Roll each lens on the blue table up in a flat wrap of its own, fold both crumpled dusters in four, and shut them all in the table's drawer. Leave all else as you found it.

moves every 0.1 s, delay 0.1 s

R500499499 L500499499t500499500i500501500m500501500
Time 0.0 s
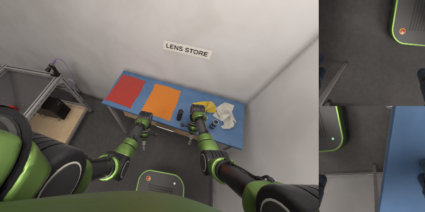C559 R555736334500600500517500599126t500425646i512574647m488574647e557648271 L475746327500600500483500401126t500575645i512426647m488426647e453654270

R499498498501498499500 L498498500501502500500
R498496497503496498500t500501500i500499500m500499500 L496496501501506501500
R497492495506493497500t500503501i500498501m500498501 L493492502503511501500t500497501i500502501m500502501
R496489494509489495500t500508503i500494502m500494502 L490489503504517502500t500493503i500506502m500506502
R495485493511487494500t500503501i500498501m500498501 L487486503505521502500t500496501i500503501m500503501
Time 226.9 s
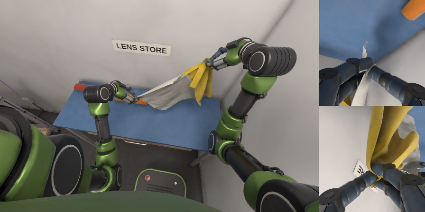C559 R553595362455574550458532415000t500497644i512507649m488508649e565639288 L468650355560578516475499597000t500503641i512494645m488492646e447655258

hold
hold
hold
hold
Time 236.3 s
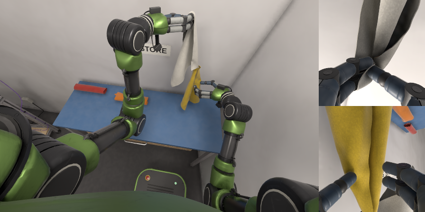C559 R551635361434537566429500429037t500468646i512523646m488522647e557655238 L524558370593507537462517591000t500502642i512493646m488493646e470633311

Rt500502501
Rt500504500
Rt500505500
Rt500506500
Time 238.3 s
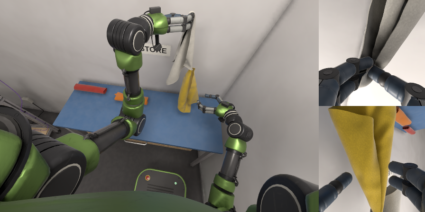C559 R558651349434529569428500431051t500463645i512532646m488532646e549654221 L524558370593507537462517591000t500502642i512493646m488493646e470633311

R500543492503503503500t500502500
R501526495
hold
R500505498
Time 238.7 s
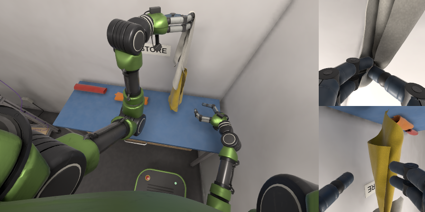C559 R558666346435524572426500433050t500465645i512532646m488532646e547652215 L524558371593507537462517591000t500502642i512493646m488493646e470633311

hold
hold
hold
hold
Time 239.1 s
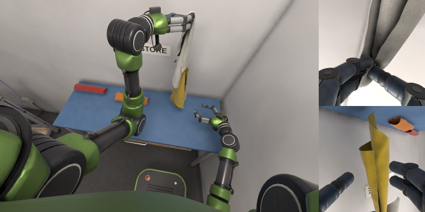C559 R558668346435524572425500433049t500466645i512532646m488532646e546652214 L524558371593507537462517591000t500502642i512493646m488493646e470633311

hold
hold
hold
hold
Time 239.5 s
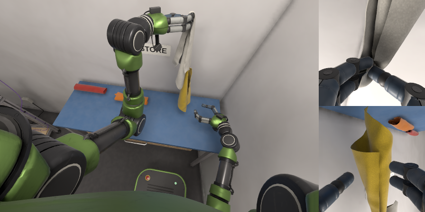C559 R558668346435524572425500433049t500466645i512532646m488532646e546652214 L524558371593507537462517591000t500502642i512493646m488493646e470633311

hold
hold
hold
hold
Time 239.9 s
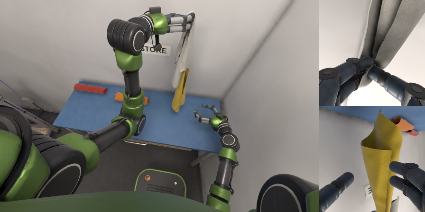C559 R558668346435524572425500433049t500466645i512532646m488532646e546652214 L524558371593507537462517591000t500502642i512493646m488493646e470633311

hold
hold
hold
hold
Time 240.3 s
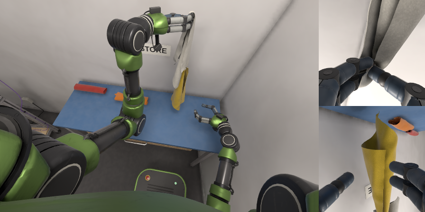C559 R558668346435524572425500433049t500466645i512532646m488532646e546652214 L524558371593507537462517591000t500502642i512493646m488493646e470633311

hold
hold
hold
hold
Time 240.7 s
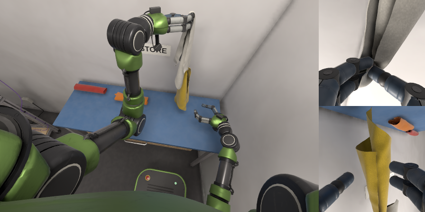C559 R558668346435524572425500433049t500466645i512532646m488532646e546652214 L524558371593507537462517591000t500502642i512493646m488493646e470633311

hold
hold
hold
hold
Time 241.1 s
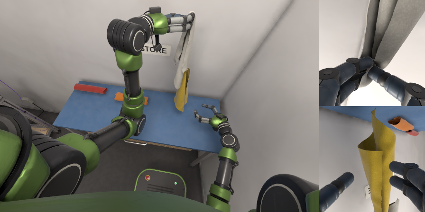C559 R558668346435524572425500433049t500466645i512532646m488532646e546652214 L524558371593507537462517591000t500502642i512493646m488493646e470633311

hold
hold
hold
hold
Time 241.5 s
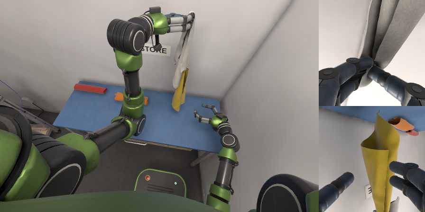C559 R558668346435524572425500433049t500466645i512532646m488532646e546652214 L524558371593507537462517591000t500502642i512493646m488493646e470633311

hold
hold
hold
hold
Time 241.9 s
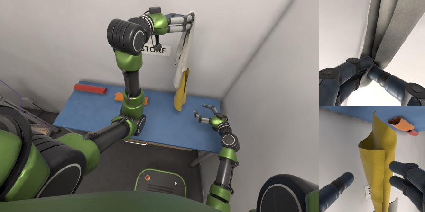C559 R558668346435524572425500433049t500466645i512532646m488532646e546652214 L524558371593507537462517591000t500502642i512493646m488493646e470633311

hold
hold
hold
hold
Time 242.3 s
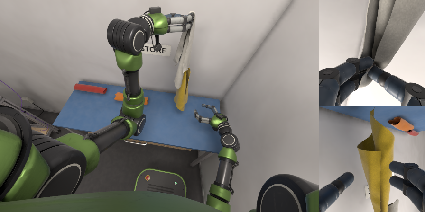C559 R558668346435524572425500433049t500466645i512532646m488532646e546652214 L524558371593507537462517591000t500502642i512493646m488493646e470633311

hold
hold
hold
hold
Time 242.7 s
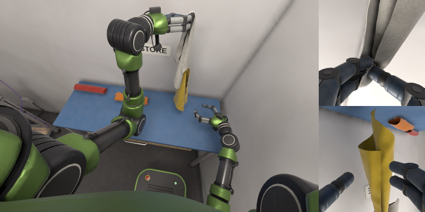C559 R558668346435524572425500433049t500466645i512532646m488532646e546652214 L524558371593507537462517591000t500502642i512493646m488493646e470633311

hold
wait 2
R498500502500501501500
R496501505501502501500
R494502509501504502500t500504500i500497500m500497500
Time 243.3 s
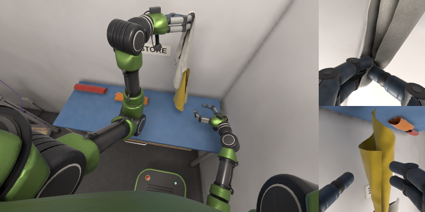C559 R558668347436523573425499434049t500466645i512532646m488532646e547652215 L524558371593507537462517591000t500502642i512493646m488493646e470633311

R492503512502506503500t500501500i500499500m500499500
R490503514502507504500t500503500i500497500m500497500
R489503515502508504500t500501500i500499500m500499500
R487503514502508504500t500500501i500501500m500501500
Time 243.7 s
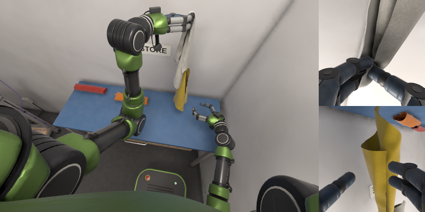C559 R556669350439521577421498438045t500468645i512531646m488530646e548652214 L524558371593507537462517591000t500502642i512493646m488493646e470633311

R486504513503508504500i500501500m500501500
R486503510503507504500
R487501508503506504500
R488501506502505504500t500500499
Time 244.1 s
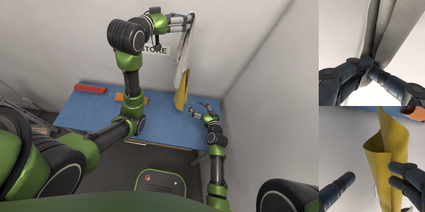C559 R552670355445516582417496445046t500467646i512531646m488531646e551653214 L524558371593507537462517591000t500502642i512493646m488493646e470633311

R488501505501505503500
R487501505501505503500
R486501504501505503500
R484500505502505503500
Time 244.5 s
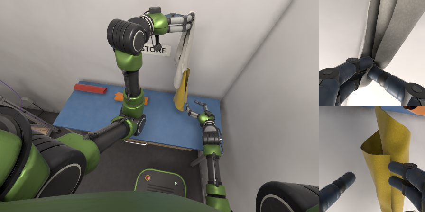C559 R549671357449514585414493449046t500468645i512531646m488531646e554653215 L524558371593507537462517591000t500502642i512493646m488493646e470633311

R483500505502505503500
R481499506502504503500
R481499506
R483499505
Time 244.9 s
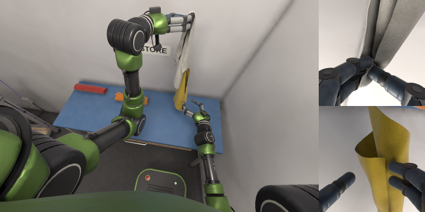C559 R544671359453511588412492454046t500468645i512531646m488531646e556653215 L524558371593507537462517591000t500502642i512493646m488493646e470633311

R487499504
R491499502
hold
hold
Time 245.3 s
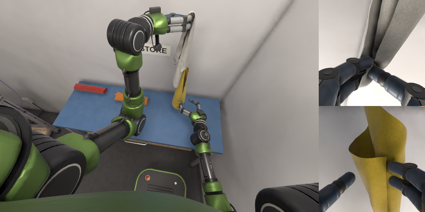C559 R540671360453510588412491454046t500468645i512531646m488531646e558653217 L524558371593507537462517591000t500502642i512493646m488493646e470633311

hold
hold
hold
hold
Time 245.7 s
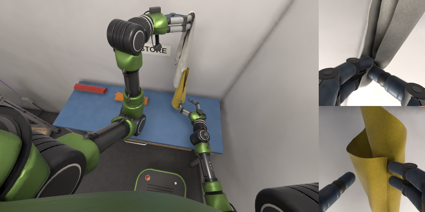C559 R539671360453510588412491454046t500468645i512531646m488531646e558653217 L524558371593507537462517591000t500502642i512493646m488493646e470633311

hold
hold
hold
hold
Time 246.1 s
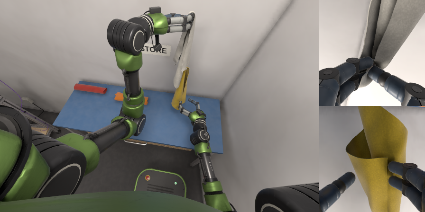C559 R539671360453510588412491454046t500468645i512531646m488531646e558653217 L524558371593507537462517591000t500502642i512493646m488493646e470633311

hold
hold
hold
hold
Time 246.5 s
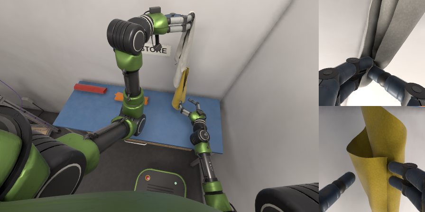C559 R539671360453510588412491454046t500468645i512531646m488531646e558653217 L524558371593507537462517591000t500502642i512493646m488493646e470633311

hold
hold
hold
hold
hold
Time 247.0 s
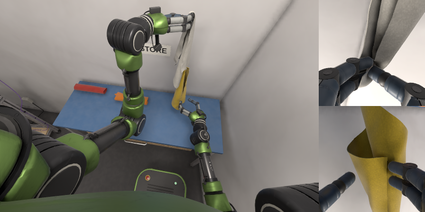C559 R539671360453510588412491454046t500468645i512531646m488531646e558653217 L524558371593507537462517591000t500502642i512493646m488493646e470633311

hold
R497499500
R494499500
R490499501500499500500
R486498502500498500500
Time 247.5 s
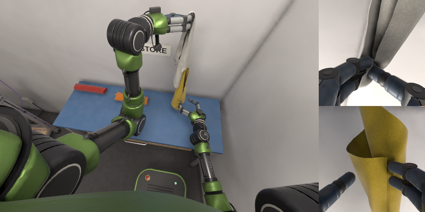C559 R539671360453510588412491454046t500468645i512531646m488531646e558653218 L524558371593507537462517591000t500502642i512493646m488493646e470633311

R484498503
R483497503500498500500
R483498503500498500500
R482497503500498500500
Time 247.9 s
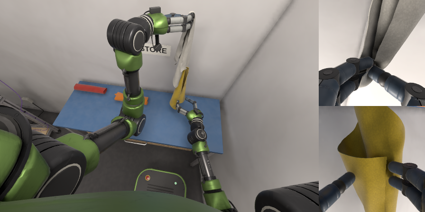C559 R535671361452510587412491453046t500468645i512531646m488531646e558654219 L524558371593507537462517591000t500502642i512493646m488493646e470633311

R482498503500498500500
R482497503500498500500
R483498503500498500500
R483498503500498500500
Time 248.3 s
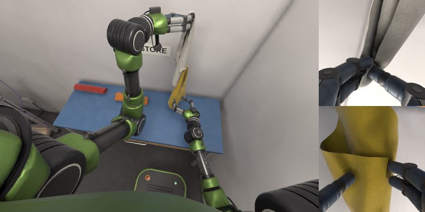C559 R529670363450510586413491451046t500468645i512531646m488531646e559654221 L524558371593507537462517591000t500502642i512493646m488493646e470633311

R483498502500498500500
R483497502500498500500
R485497502
R489498502
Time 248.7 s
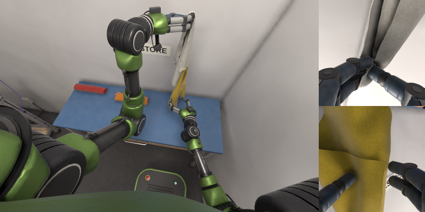C559 R524669364448510585414491449046t500468645i512531646m488531646e559654224 L524558371593507537462517591000t500502642i512493646m488493646e470633311

R493499501500499500500
hold
hold
hold
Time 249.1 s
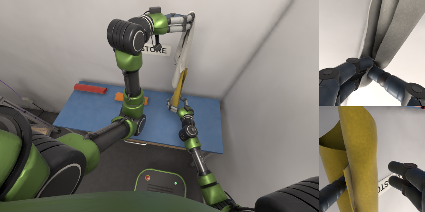C559 R521669364448510585415491448046t500468645i512531646m488531646e559655225 L524558370593507537462517591000t500502642i512493646m488493646e470633311

hold
hold
hold
hold
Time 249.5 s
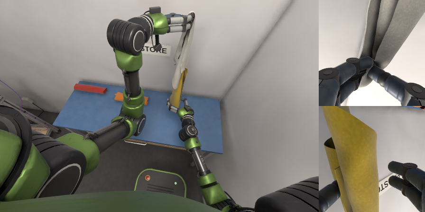C559 R521669365447510584415491448046t500468645i512531646m488531646e559655225 L524558370593507537462517591000t500502642i512493646m488493646e470633311

hold
hold
hold
hold
